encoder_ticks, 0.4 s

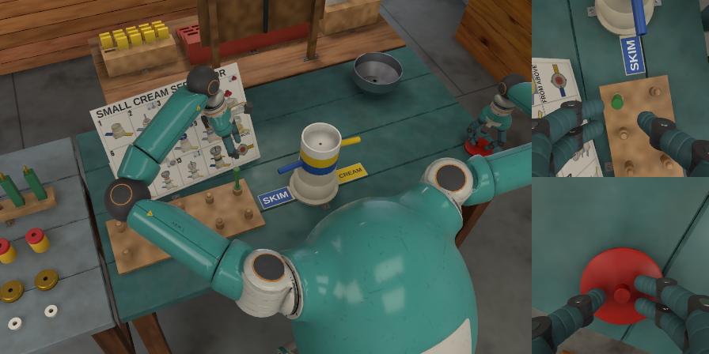R joints 125 136 -121 96 98 -74 -38, 259 -656 21, 0 0 -100, 93 35 0, 26, tips 0 -22 146, 12 21 147, -12 21 147. L joints 111 60 -55 99 -69 97 -131, 477 93 208, -9 -24 -97, -94 35 0, 30, tips 0 24 146, 12 -23 146, -12 -23 147. Torso joints 393. Base. Camera -264 448 1174, 51 -31 -80, -50 -87 2
3468,3591,674,3140,3165,1211,1612,26,0,-22,146,12,21,147,-12,21,147,3316,2733,1419,3173,1264,3157,554,30,0,24,146,12,-23,146,-12,-23,147,393,0,0,2048

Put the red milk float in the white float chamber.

3469,3590,674,3139,3165,1211,1612,15,0,-16,146,12,16,147,-12,16,147,3316,2733,1419,3173,1264,3157,554,30,0,25,145,12,-23,146,-12,-23,147,393,0,0,2048
